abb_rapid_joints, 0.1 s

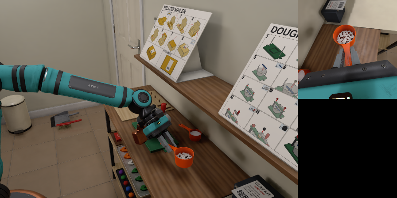R joints 5 11 100 -51 49 -98, 836 -192 123, 40 -62 -68, -85 -53 -1, 20. Base. Camera 557 -900 722, 23 86 -45, 96 -27 -2
MoveAbsJ [4.5,11.0,100.2,-51.1,48.5,-98.1], vmax, fine, tool0;
g_MoveTo 19.9;
Set_base [0.0,0.0,0.0];

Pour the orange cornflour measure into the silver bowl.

MoveAbsJ [0.4,7.8,102.6,-50.9,52.2,-95.9], vmax, fine, tool0;
g_MoveTo 0.1;
